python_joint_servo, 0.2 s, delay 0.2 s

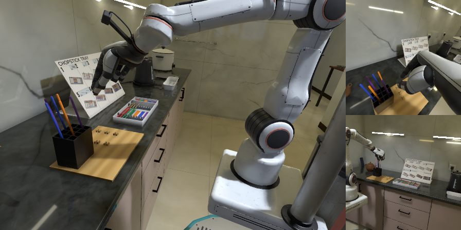R joints -25 -11 118 -59 46 91, 609 165 1105, 39 30 -87, 75 -66 11, 1, tips 21 50 177, 22 83 179, 9 62 105, -14 57 94, -31 55 84. Torso joints 440. Base. Camera 162 647 1309, 31 -86 -42, -92 -37 9
arm.servo_j([-0.441, -0.200, 2.054, -1.030, 0.797, 1.597])
arm.gripper.move(0.001)
arm.move_thumb(0.021, 0.050, 0.177)
arm.move_index(0.022, 0.083, 0.179)
arm.move_middle(0.009, 0.062, 0.105)
arm.move_ring(-0.014, 0.057, 0.094)
arm.move_little(-0.031, 0.055, 0.084)
torso.move(0.440)
base.move(0.000, 0.000, 0.000)

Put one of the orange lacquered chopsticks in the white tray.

arm.servo_j([-0.488, -0.208, 2.018, -0.986, 0.844, 1.654])
arm.move_thumb(0.021, 0.050, 0.176)
arm.move_middle(0.008, 0.062, 0.105)
arm.move_ring(-0.014, 0.057, 0.093)
arm.move_little(-0.030, 0.055, 0.084)
